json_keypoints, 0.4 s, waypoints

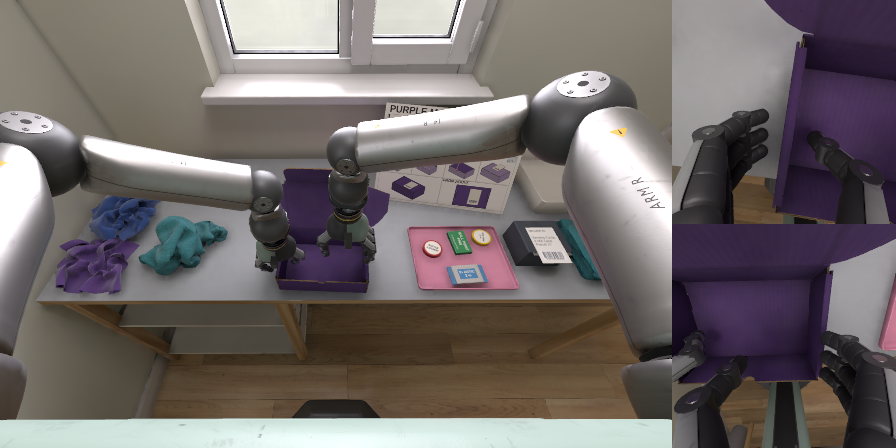R 512 -26 876, 1 -1 -100, 1 -100 1, 82, tips 0 -51 146, 23 49 147, 0 48 147, -23 49 147. L 524 148 813, 21 8 -97, 2 -100 -7, 43, tips 0 36 145, 23 -25 147, 0 -25 146, -23 -25 147. Base. Head 0 52. Camera 132 0 1478, 61 0 -79, 0 -100 0
{"right": {"points": [511.2, -25.1, 996.1, 511.3, 24.3, 875.6, 512.6, -77.3, 876.7], "thumb": [0.0, -51.0, 145.5], "index": [23.0, 49.0, 146.9], "middle": [0.0, 48.4, 146.7], "ring": [-23.0, 48.6, 146.8]}, "left": {"points": [498.2, 138.5, 929.7, 524.4, 116.1, 810.4, 522.9, 179.3, 815.1], "thumb": [0.0, 35.7, 145.1], "index": [23.0, -25.4, 146.6], "middle": [0.0, -25.4, 146.4], "ring": [-23.0, -25.3, 146.6]}, "base": [0.0, 0.0, 0.000], "head": [-0.001, 0.908]}

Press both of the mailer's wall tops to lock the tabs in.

{"right": {"points": [510.9, -24.6, 996.0, 511.1, 24.9, 875.4, 512.4, -77.0, 876.6], "thumb": [0.0, -50.9, 145.6], "index": [23.0, 49.4, 146.9], "middle": [0.0, 47.9, 146.5], "ring": [-23.0, 48.6, 146.7]}, "left": {"points": [508.0, 140.1, 983.0, 516.6, 110.8, 863.2, 516.3, 170.5, 863.4], "thumb": [0.0, 31.1, 145.0], "index": [23.0, -25.1, 146.5], "middle": [0.0, -25.2, 146.4], "ring": [-23.0, -25.6, 146.5]}, "head": [-0.003, 0.906]}
